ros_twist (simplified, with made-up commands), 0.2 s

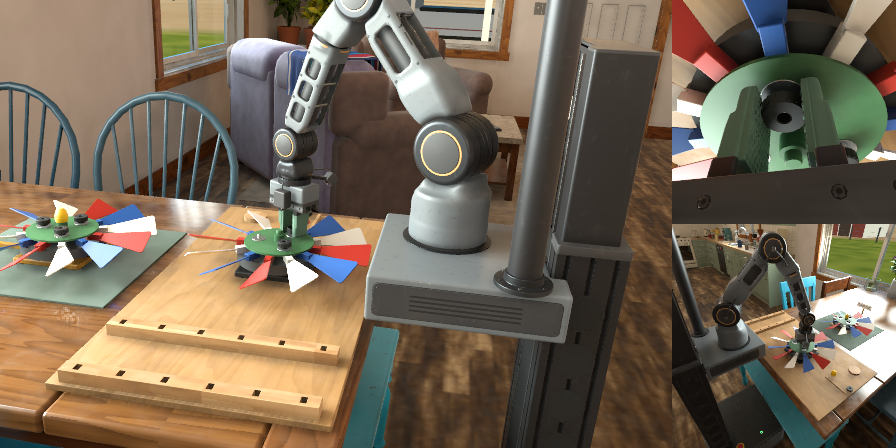R 383 -163 853, 1 -1 -100, -88 47 -1, 25. Base. Camera 78 1111 1353, 15 -92 -35, -98 -18 4

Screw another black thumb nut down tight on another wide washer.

twist: {linear: {x: -0.004, y: 0.000, z: -0.001}, angular: {x: 0.01, y: -0.01, z: -2.11}}
gripper: {position: 0.000}
cmd_vel: {linear: {x: 0.000, y: 0.000}, angular: {z: 0.00}}
